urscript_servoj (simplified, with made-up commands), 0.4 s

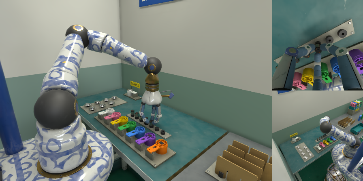R joints -60 55 -80 120 61 66 99, 446 6 39, 0 -1 -100, -87 -50 1, 16, tips 0 -16 147, 13 7 147, -15 9 147. Torso joints 457. Base. Camera -41 -468 416, 61 73 -32, 77 -64 -1
servoj([-1.0442, 0.9584, -1.4043, 2.0931, 1.0724, 1.1519, 1.7357])
rq_move(226)
set_thumb([0.000, -0.016, 0.147])
set_index([0.013, 0.007, 0.147])
set_middle([-0.015, 0.009, 0.147])
set_torso([0.457])
set_base([0.000, 0.000, 0.0000])

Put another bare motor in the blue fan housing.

servoj([-1.0582, 0.9419, -1.4331, 2.0843, 1.0436, 1.1720, 1.7506])
rq_move(255)
set_thumb([0.000, -0.009, 0.144])
set_index([0.005, 0.003, 0.143])
set_middle([-0.008, 0.004, 0.143])
